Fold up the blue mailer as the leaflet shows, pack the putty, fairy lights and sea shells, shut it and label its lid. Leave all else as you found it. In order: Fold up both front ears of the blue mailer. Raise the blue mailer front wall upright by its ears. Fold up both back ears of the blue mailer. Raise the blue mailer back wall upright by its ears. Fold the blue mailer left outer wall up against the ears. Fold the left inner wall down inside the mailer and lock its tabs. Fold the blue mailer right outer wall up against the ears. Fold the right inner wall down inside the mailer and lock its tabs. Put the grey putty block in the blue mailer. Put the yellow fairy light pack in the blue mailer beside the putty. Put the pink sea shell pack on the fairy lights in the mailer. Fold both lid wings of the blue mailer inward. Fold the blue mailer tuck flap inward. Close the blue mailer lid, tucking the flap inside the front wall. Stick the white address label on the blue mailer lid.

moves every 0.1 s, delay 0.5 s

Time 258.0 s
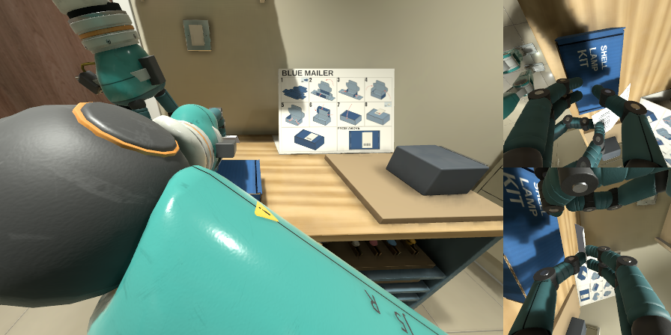C531 R489525320500526596500404526000t500491645i512504646m488505645e552541239 L469529319517597516520480596013t500516646i512486646m488486647e395463272 E500531

R500509495 L496501519502505503500
hold
hold
hold
Re503498506
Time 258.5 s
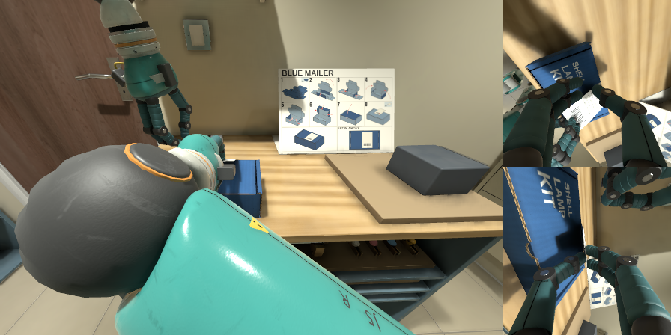C531 R488538320498538593499407538000t500491645i512504646m488505645e551542235 L466531336511598518537480591013t500516646i512486646m488486647e403465278 E500531

Re511493521
R500500500e518486536
Re519480542
Re516476542
Re512473541
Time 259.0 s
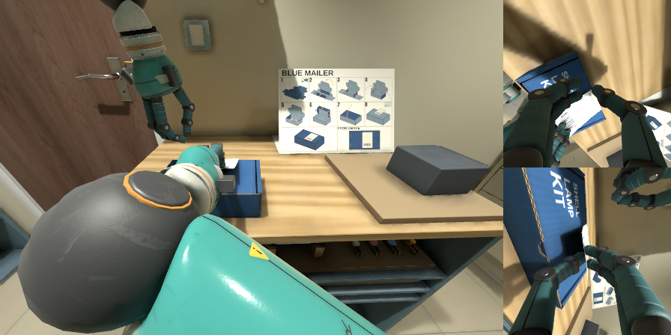C531 R488540319498537593499407537000t500491646i512503646m488505645e552543234 L465531341509598519542479588013t500516646i512486646m488486647e405465279 E500531

R500501500e509471539
Re505468536
Re502466534
Re498464532
Re496463529
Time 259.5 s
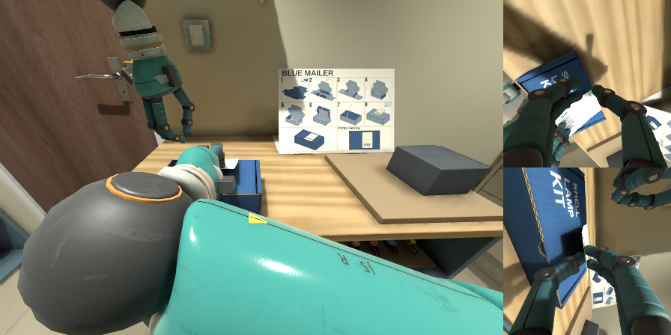C531 R488540319498537593499407537000t500491646i512503646m488505645e560534252 L465531341509598519541479589013t500516646i512486646m488486647e405465279 E500531

R500499500e492462526
R501500500e490461523
R501501500499501499500e487461520
Re483460517
Re481459514
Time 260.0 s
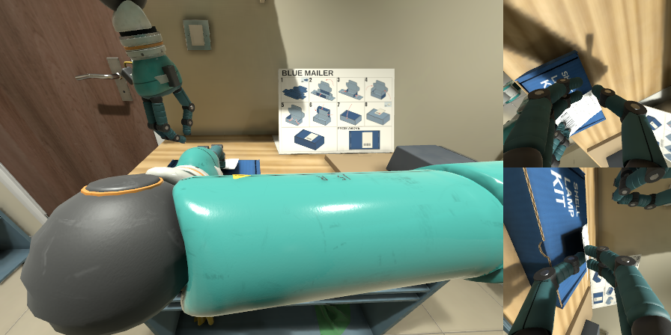C531 R488540319498537593500407537000t500491646i512503646m488505645e563517271 L465531341509598519541479589013t500516646i512486646m488486647e405465279 E500531

Re480459511
Re478460508
Re475461504
Re473462501
R497499502500503500500e472472497
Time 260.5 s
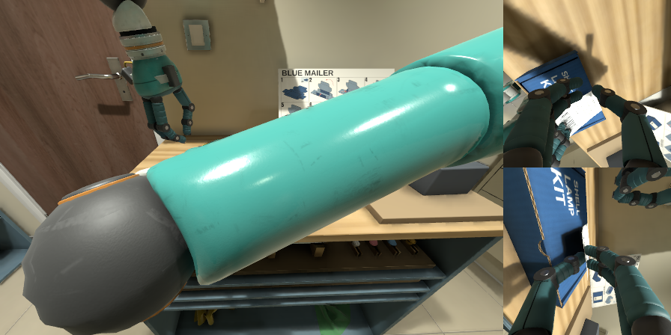C531 R488540319499537593499407537000t500491646i512503646m488505645e557495283 L465531341509598519541479589013t500516646i512486646m488486647e405465279 E500531

R494500504500508500500e476491494
R491499506500511500500e481504493
R490499507499511500500i500494496m500495498e483509493
R490501506499511500500e484510493 L500501500
R490500506500511500500
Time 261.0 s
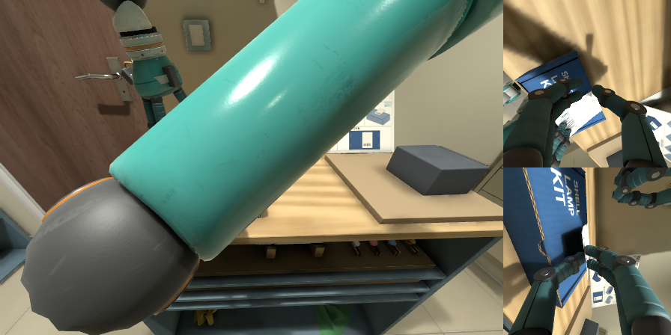C531 R488540319499537593499407537000t500491646i512503646m488505645e544474287 L465531341509598519541479589013t500516646i512486646m488486647e405465279 E500531

R490500507500511500500
R490499507500511500500
R490500507500510500500
R490500507501510500500
R490500506501510500500
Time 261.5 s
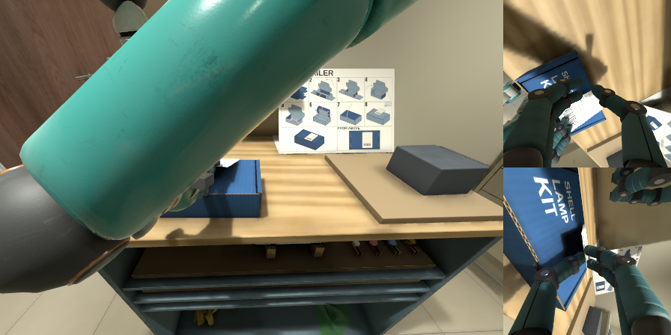C531 R484540322516538591506407537000t500491646i512503645m488505645e533474283 L465531341509598519541479589013t500516646i512486646m488486647e405465279 E500531

R490500506500511501500
R490500507500511501500
R490499507500510500500
R494500505500507500500
R498500502
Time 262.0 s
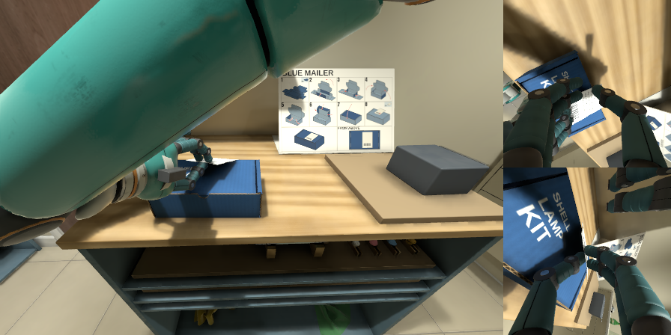C531 R479540326534537586513407535000t500491646i512503645m488505645e523480277 L465531341509598519541479589013t500516646i512486646m488486647e405465279 E500531

hold
hold
hold
hold
hold
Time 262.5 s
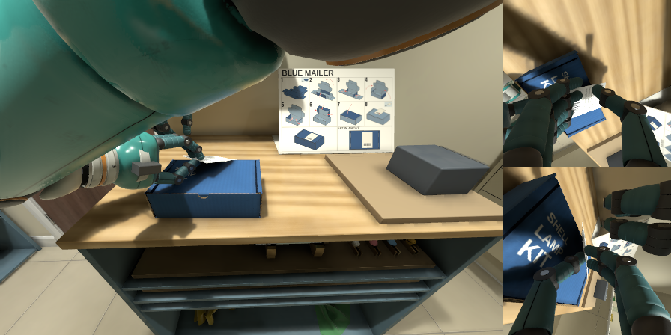C531 R475540329550538578520407532000t500491646i512503645m488505645e510486266 L465531341509598519541479589013t500516646i512486646m488486647e405465279 E500531

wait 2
R504491498500497500500
R509481494500493500500
R513482493500488500500
R516492493500483500500
R518499493500480499500
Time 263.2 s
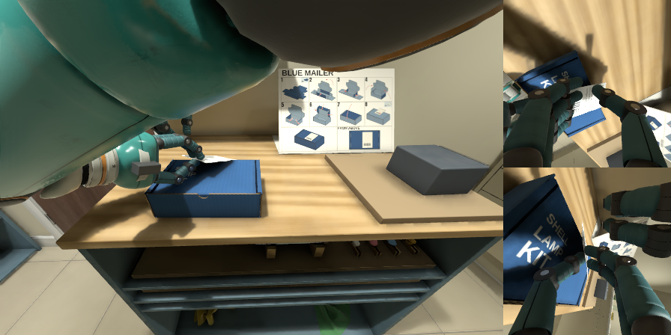C531 R474540329550537578520407532000t500491646i512503645m488505645e510486266 L465531341509598519541479589013t500516646i512486646m488486647e405465279 E500531

R519500492500479499500
R519501491500478500500
R518502491499479500500t500507497i500495498e535480513
R514505491499484500500e524486508
R507508492500492500500
